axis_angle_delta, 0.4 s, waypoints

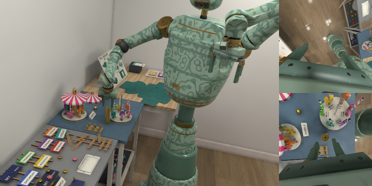R 357 -339 148, -19 -18 -97, -69 72 1, 43. L 300 350 593, 0 0 -100, 0 -100 0, 110. Base. Camera 1250 880 948, -62 -66 -42, -76 65 11

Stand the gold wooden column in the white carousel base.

right position: -1.2 -1.1 -3.8; rotation: 0.11 -0.96 0.24 0.4
left position: 0.0 0.0 0.0
base: 0.0 0.0 0.0
